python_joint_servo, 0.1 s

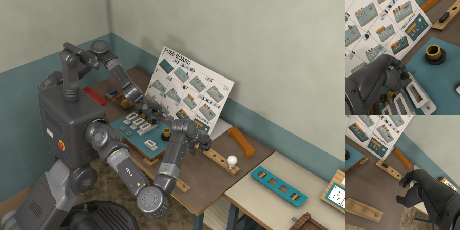R joints 143 105 -114 130 78 -81 27, 359 -416 172, 0 0 -100, 100 0 0, 31, tips 15 24 124, 23 69 125, 6 70 125, -10 40 66, -22 39 60. L joints 108 15 -107 116 56 -74 97, 429 -41 75, -1 0 -100, -97 23 1, 18, tips 17 -29 125, 24 -61 126, 7 -63 125, -10 -40 65, -21 -39 59. Torso joints 223. Base. Camera -507 -1193 1272, 53 58 -62, 74 -67 1
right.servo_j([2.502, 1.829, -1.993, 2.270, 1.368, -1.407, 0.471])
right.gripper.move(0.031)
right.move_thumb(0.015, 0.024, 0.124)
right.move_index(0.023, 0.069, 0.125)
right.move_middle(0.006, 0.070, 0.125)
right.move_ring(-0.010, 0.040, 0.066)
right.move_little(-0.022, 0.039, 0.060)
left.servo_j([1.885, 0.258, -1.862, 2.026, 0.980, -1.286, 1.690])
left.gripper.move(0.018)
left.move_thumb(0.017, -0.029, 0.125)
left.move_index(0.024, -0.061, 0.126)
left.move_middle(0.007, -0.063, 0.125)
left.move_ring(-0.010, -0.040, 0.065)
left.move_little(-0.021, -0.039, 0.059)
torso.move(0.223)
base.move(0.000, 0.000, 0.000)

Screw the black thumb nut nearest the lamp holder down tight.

right.servo_j([2.498, 1.830, -1.999, 2.269, 1.363, -1.401, 0.470])
right.move_middle(0.006, 0.071, 0.125)
right.move_little(-0.021, 0.039, 0.060)
left.servo_j([1.896, 0.391, -1.905, 2.026, 1.023, -0.910, 1.177])
left.gripper.move(0.002)
left.move_thumb(0.016, -0.046, 0.120)
left.move_index(0.022, -0.054, 0.123)
left.move_middle(0.006, -0.057, 0.122)
left.move_ring(-0.010, -0.040, 0.063)
left.move_little(-0.020, -0.039, 0.056)
torso.move(0.225)
